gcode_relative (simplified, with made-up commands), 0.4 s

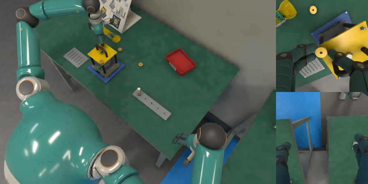R 322 -427 203, 1 1 -100, 0 100 1, 126, tips 0 -75 146, 12 74 147, -12 74 147. L 512 254 153, 0 0 -100, -57 -82 0, 23, tips 0 21 145, 12 -20 146, -12 -20 146. Base. Camera 98 -376 968, 33 31 -89, 65 -76 -2

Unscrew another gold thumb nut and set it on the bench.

T2 G91 G1 X-0.7 Y0.0 Z-0.1 A0.0 B0.0 C-7.8 S24.0
T2 M100 (thumb) 0.0 -1.2 1.0
T2 M100 (middle) 0.0 1.4 1.0
